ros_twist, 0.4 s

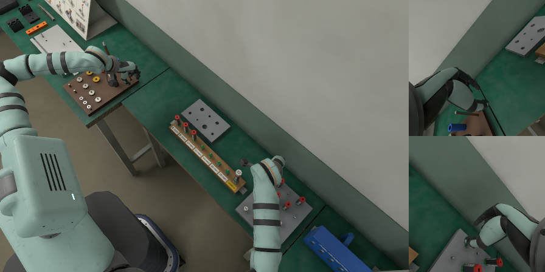R 642 -241 918, 0 1 -100, 100 0 0, 19, tips 13 17 105, 13 62 105, 5 36 62. L 520 377 952, 0 0 -100, -100 1 0, 17, tips 13 -19 104, 13 -60 106, 5 -37 62. Base. Camera 245 -327 1836, 31 33 -89, 72 -69 0

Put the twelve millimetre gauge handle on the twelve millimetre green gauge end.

right_twist: {linear: {x: 0.031, y: -0.106, z: -0.041}, angular: {x: 0.00, y: 0.00, z: 0.00}}
right_gripper: {position: 0.019}
right_thumb: {thumb_x: 0.000, thumb_y: 0.000, thumb_z: 0.000}
right_index: {index_x: 0.000, index_y: 0.000, index_z: 0.000}
right_middle: {middle_x: 0.000, middle_y: 0.000, middle_z: 0.000}
left_twist: {linear: {x: 0.000, y: -0.001, z: 0.000}, angular: {x: 0.00, y: 0.00, z: 0.00}}
left_gripper: {position: 0.017}
left_thumb: {thumb_x: 0.000, thumb_y: 0.000, thumb_z: 0.000}
left_index: {index_x: 0.000, index_y: 0.000, index_z: 0.000}
left_middle: {middle_x: 0.000, middle_y: 0.000, middle_z: 0.000}
cmd_vel: {linear: {x: 0.000, y: 0.000}, angular: {z: 0.000}}
